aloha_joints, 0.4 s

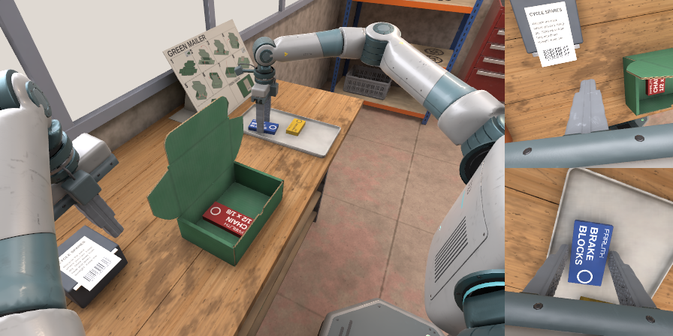R joints 106 42 -108 79 -77 85 -156, 698 -343 24, 0 0 -100, 17 -99 0, 63. L joints 115 44 -96 79 114 -98 36, 658 306 193, 0 -17 -99, -3 -99 17, 0. Torso joints 558. Base. Camera 294 458 606, 37 -65 -66, -87 -49 0
[2.007, 0.767, -1.684, 1.373, 1.983, -1.717, 0.620, 0.00, 1.847, 0.738, -1.883, 1.375, -1.351, 1.491, -2.719, 0.49, 0.558, 0.000, 0.000, 0.000]

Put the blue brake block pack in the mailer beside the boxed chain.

[2.007, 0.767, -1.684, 1.373, 1.983, -1.718, 0.620, 0.00, 1.837, 0.739, -1.886, 1.375, -1.354, 1.480, -2.719, 0.47, 0.558, 0.000, 0.000, 0.000]
